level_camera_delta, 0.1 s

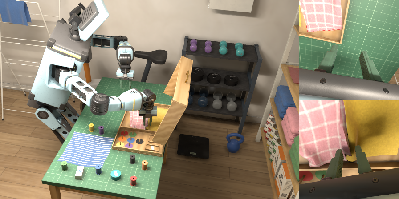R 40 1235 1503, 0 100 1, 100 0 3, 26. L -111 1116 1738, 1 100 1, -98 1 17, 46. Base. Camera 1280, 3 57 82, 100 -4 0

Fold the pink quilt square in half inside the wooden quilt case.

R500503500500500500500 L500500500 B500500500
